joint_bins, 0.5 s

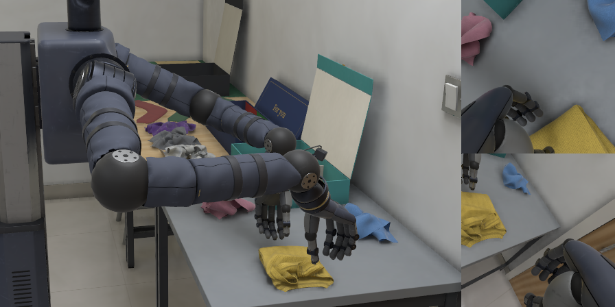R joints -21 79 15 107 91 -52 -21, 453 -429 963, 0 0 -100, 86 51 0, 26, tips 15 26 124, 21 68 125, 4 67 125, -12 68 122, -28 69 109. L joints 63 -3 -83 72 60 -96 161, 487 -108 861, -2 -50 -87, -3 -87 50, 46, tips 15 -17 124, 21 -77 125, 4 -78 125, -13 -78 122, -28 -80 109. Torso joints 742. Base. Camera -38 -1567 1556, 25 92 -31, 97 -25 2

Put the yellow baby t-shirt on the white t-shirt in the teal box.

128 128 128 128 128 128 128 71 128 128 128 128 128 128 128 128 128 128 128 128 128 128 128 123 123 121 114 125 140 125 121 128 128 128 128 128 128 128 128 128 128 128 128 128 128 128 128 128 128 128
